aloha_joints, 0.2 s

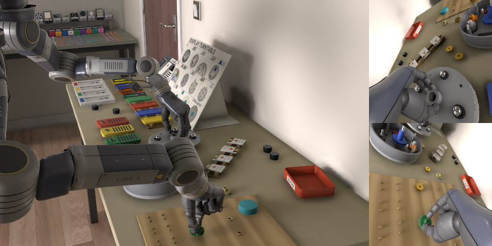R joints 67 68 -99 82 98 -52 -52, 495 -260 40, 0 0 -100, 53 85 0, 4, tips 15 32 124, 16 59 125, 7 44 69, -10 40 61, -21 39 55. L joints 64 57 -86 84 75 -57 -32, 521 242 46, 0 0 -100, -71 71 1, 24, tips 14 -26 124, 24 -65 125, 5 -65 125, -10 -43 56, -22 -42 51. Torso joints 588. Base. Camera 344 -1062 596, 15 92 -36, 99 -17 -2
[1.124, 0.994, -1.506, 1.475, 1.306, -1.002, -0.550, 0.25, 0.014, -0.026, 0.124, 0.024, -0.065, 0.125, 0.005, -0.065, 0.125, -0.010, -0.043, 0.056, -0.022, -0.042, 0.051, 1.169, 1.192, -1.726, 1.428, 1.712, -0.913, -0.909, 0.04, 0.015, 0.032, 0.124, 0.016, 0.059, 0.125, 0.007, 0.044, 0.069, -0.010, 0.040, 0.061, -0.021, 0.039, 0.055, 0.588, 0.000, 0.000, 0.000]

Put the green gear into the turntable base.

[1.125, 0.993, -1.507, 1.474, 1.306, -1.002, -0.551, 0.09, 0.016, -0.055, 0.114, 0.022, -0.052, 0.121, 0.005, -0.050, 0.119, -0.010, -0.043, 0.055, -0.021, -0.041, 0.052, 1.172, 1.258, -1.696, 1.485, 1.736, -0.944, -0.847, 0.00, 0.015, 0.037, 0.123, 0.017, 0.053, 0.124, 0.007, 0.044, 0.066, -0.010, 0.041, 0.058, -0.021, 0.040, 0.053, 0.589, 0.000, 0.000, 0.000]
